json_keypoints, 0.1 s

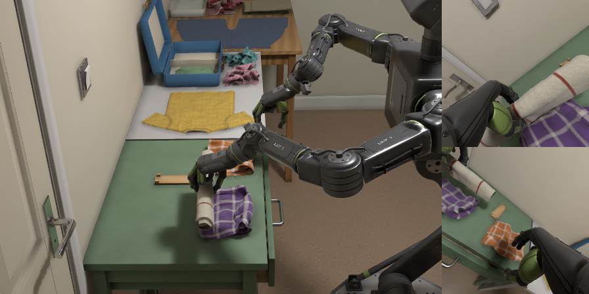R 447 -192 925, 10 0 -100, 100 0 10, 50, tips 15 14 124, 24 79 126, 7 79 126, -10 40 66, -21 39 59. L 642 145 905, 26 1 -97, -97 -1 -26, 32, tips 15 -19 125, 24 -67 126, 6 -66 126, -10 -42 56, -22 -42 51. Base. Camera 518 1532 1828, 5 -87 -50, -100 -4 -3
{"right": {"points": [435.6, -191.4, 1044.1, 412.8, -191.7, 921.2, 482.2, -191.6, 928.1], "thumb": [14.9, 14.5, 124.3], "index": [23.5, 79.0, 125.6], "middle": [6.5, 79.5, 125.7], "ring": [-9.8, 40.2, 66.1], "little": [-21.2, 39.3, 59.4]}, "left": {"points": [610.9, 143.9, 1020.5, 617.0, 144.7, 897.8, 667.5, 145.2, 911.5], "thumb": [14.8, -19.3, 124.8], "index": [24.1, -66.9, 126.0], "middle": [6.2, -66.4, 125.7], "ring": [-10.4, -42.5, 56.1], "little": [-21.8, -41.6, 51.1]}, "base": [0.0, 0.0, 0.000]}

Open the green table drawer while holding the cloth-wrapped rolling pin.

{"right": {"points": [436.3, -191.7, 1043.8, 413.5, -192.0, 920.9, 482.8, -191.9, 927.8], "thumb": [15.0, 14.2, 124.3], "index": [23.5, 78.8, 125.6], "ring": [-9.9, 40.4, 65.9], "little": [-20.9, 39.3, 59.5]}, "left": {"points": [611.4, 143.7, 1020.8, 624.6, 144.7, 900.1, 660.9, 145.0, 909.8], "thumb": [16.8, -44.1, 118.7], "index": [22.6, -54.9, 122.8], "middle": [5.5, -55.4, 121.6], "ring": [-9.8, -42.1, 56.5], "little": [-21.4, -41.5, 51.1]}, "base": [-8.1, -1.9, 0.000]}
